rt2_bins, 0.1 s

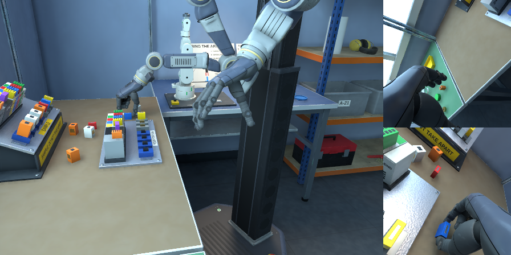R 334 -315 823, 0 0 -100, 93 -36 0, 14, tips 15 26 125, 15 67 126, 6 43 74, -10 40 66, -22 39 59. L 341 280 1003, 15 36 -92, -92 38 0, 96, tips 15 12 123, 21 -106 124, 4 -106 125, -13 -107 122, -28 -104 102. Base. Camera 727 716 1244, -52 -75 -40, -83 56 3

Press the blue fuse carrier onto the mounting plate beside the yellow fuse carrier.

0 127 129 135 128 128 128 255 130 138 123 130 117 123 128 128 127 128 128 127 128 128 126 128 128 128 128 128 128 0 128 128 128 128 128 128 128 128 128 128 128 128 128 128 128 128 128 128
